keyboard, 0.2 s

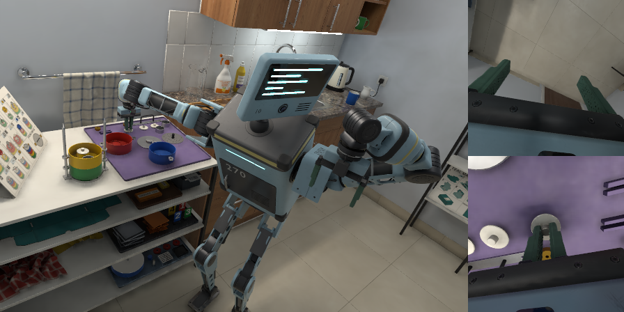R -408 895 1637, 0 100 0, -77 0 -64, 12. L 378 496 743, 0 100 0, 84 0 -54, 110. Base. Camera 921, 10 50 86, 98 -20 0

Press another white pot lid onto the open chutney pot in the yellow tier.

R> r23 s4 x12
